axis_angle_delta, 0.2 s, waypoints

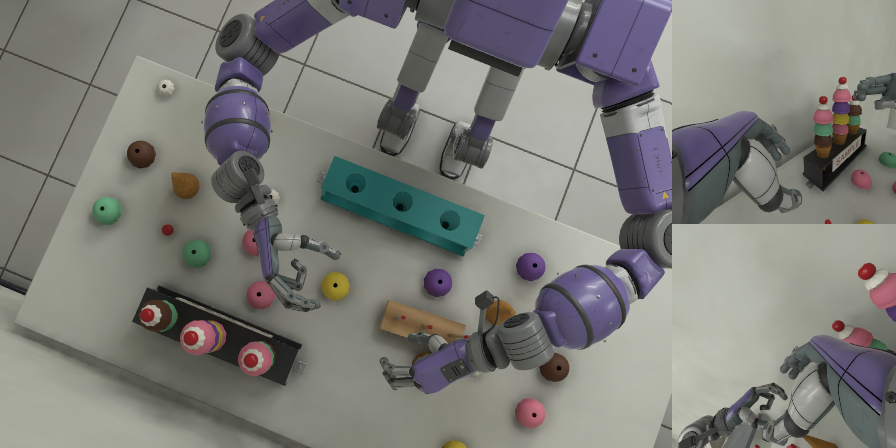R 580 -100 1070, 0 100 0, 100 0 0, 70, tips 15 5 125, 24 89 125, 6 89 125, -10 40 67. L 642 68 997, 0 -55 -84, -89 38 -25, 48, tips 15 -15 124, 23 -79 125, 7 -78 125, -10 -40 66. Base. Camera 637 -48 2256, -12 -5 -99, -37 93 0

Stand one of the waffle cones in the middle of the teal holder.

right position: 0.0 0.0 0.0; gripper: 7.0; thumb: 0.0 0.0 0.0; index: 0.0 0.0 0.0; middle: 0.0 0.0 0.0; ring: 0.0 0.0 0.0
left position: 0.3 1.6 -1.6; rotation: 0.81 -0.22 -0.54 8.9; gripper: 4.8; thumb: 0.0 -0.1 0.0; index: 0.0 0.0 -0.1; middle: 0.0 0.0 0.0; ring: 0.0 0.0 -0.1
base: 0.0 0.0 0.0
